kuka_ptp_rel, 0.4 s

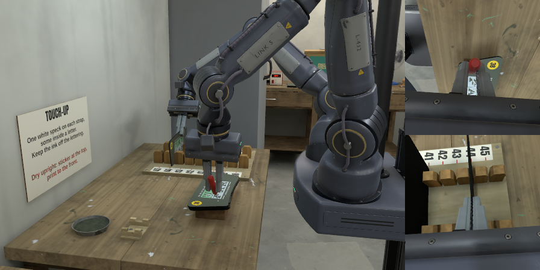R joints -2 47 -23 73 37 72 60, 568 -186 101, 0 63 -78, 100 0 0, 2. L joints -21 13 -45 116 2 49 64, 362 304 109, 3 -19 -98, 100 -4 3, 12. Torso joints 470. Base. Camera 227 1068 415, 20 -95 -24, -98 -20 -1

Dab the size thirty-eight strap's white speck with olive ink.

R: PTP_REL {A1 0.02, A2 -0.06, A3 -0.01, A4 0.08, A5 -0.03, A6 0.00, A7 -0.08}
R: GRIP(15.7)
L: PTP_REL {A1 -0.07, A2 0.75, A3 0.42, A4 0.82, A5 0.58, A6 -1.35, A7 0.19}
L: GRIP(0.5)
